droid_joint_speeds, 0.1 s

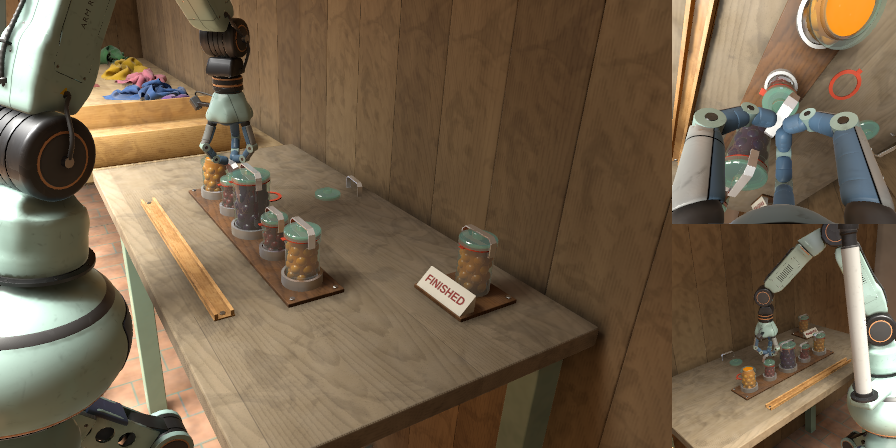R joints -35 12 116 -9 43 39, 327 235 119, 1 0 -100, 100 2 1, 7, tips 0 -17 133, 5 5 132, -9 5 131. Torso joints 216. Base. Camera -39 -840 491, 45 79 -42, 87 -49 2

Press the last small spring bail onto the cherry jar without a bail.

[0.01, 0.09, 0.02, -0.02, -0.11, 0.02, 1.00, 0.000, 0.000, 0.000, 0.000, 0.000, 0.000, 0.000, 0.000, 0.000, 0.000, 0.000, 0.000, 0.00]
